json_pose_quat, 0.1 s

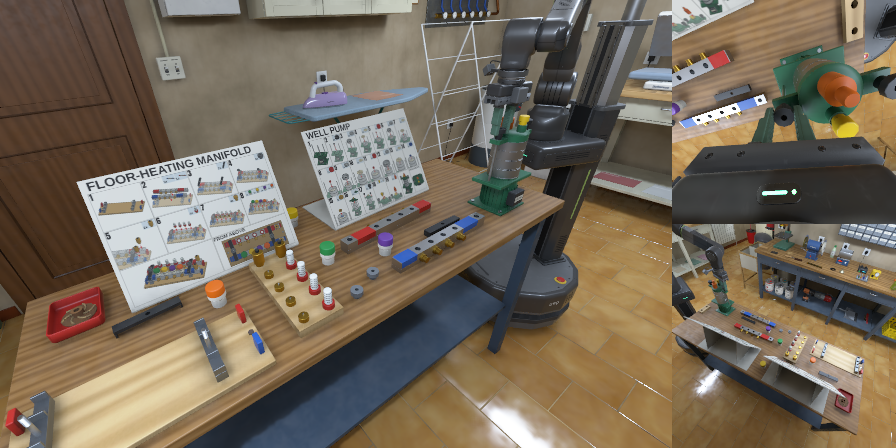R 506 310 1036, 0 0 -100, -98 -18 0, 27. Base. Camera 1131 1086 1297, -16 -84 -52, -98 21 -4
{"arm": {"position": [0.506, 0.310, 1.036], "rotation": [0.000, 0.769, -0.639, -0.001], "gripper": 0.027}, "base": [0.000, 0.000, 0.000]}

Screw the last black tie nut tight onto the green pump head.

{"arm": {"position": [0.506, 0.309, 1.036], "rotation": [0.001, 0.763, -0.646, -0.001], "gripper": 0.043}}
